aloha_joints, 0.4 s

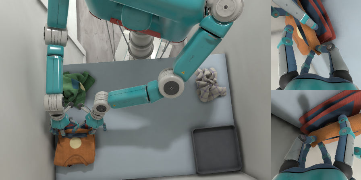R joints 36 12 -19 68 16 -62 -13, 630 -186 874, 58 12 -81, 62 57 53, 1, tips 0 -5 119, 76 0 122, 0 10 124, -25 0 124. L joints 59 -1 -69 51 16 -52 108, 584 -68 876, 66 -17 -73, -69 -52 -50, 0, tips 0 7 119, 76 0 122, 0 -6 123, -75 0 122. Torso joints 554. Base. Camera 463 119 1932, -12 -4 -99, -32 95 0
[1.028, -0.020, -1.197, 0.891, 0.285, -0.914, 1.877, 0.00, 0.000, 0.007, 0.119, 0.076, 0.000, 0.122, 0.000, -0.006, 0.123, -0.075, 0.000, 0.122, 0.626, 0.212, -0.335, 1.191, 0.279, -1.076, -0.225, 0.01, 0.000, -0.005, 0.119, 0.076, 0.000, 0.122, 0.000, 0.010, 0.124, -0.025, 0.000, 0.124, 0.554, 0.000, 0.000, 0.000]

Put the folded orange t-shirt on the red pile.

[1.024, -0.025, -1.192, 0.884, 0.300, -0.912, 1.869, 0.00, 0.000, -0.018, 0.098, 0.076, 0.000, 0.122, 0.000, 0.034, 0.076, -0.076, 0.000, 0.122, 0.625, 0.213, -0.337, 1.188, 0.285, -1.090, -0.228, 0.00, 0.000, 0.022, 0.096, 0.075, 0.000, 0.122, 0.000, -0.034, 0.075, -0.024, 0.000, 0.124, 0.554, 0.000, 0.000, 0.000]
